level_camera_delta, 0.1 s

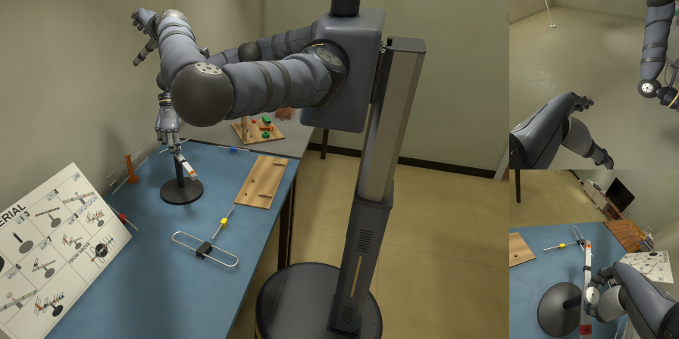R -263 604 1058, 0 100 1, 8 1 -100, 25, tips 15 27 124, 24 66 126, 6 67 125, -10 41 64, -21 39 58. L -299 247 975, -71 61 35, -2 48 -87, 96, tips 15 12 123, 21 -106 124, 4 -106 125, -13 -107 122, -28 -104 102. Camera 792, 0 55 84, 100 0 0

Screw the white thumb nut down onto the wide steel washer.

R499500501500545501485t502520494i498488497m500488496r500500497l501500497 L500500501500500500500i500500500m500500500
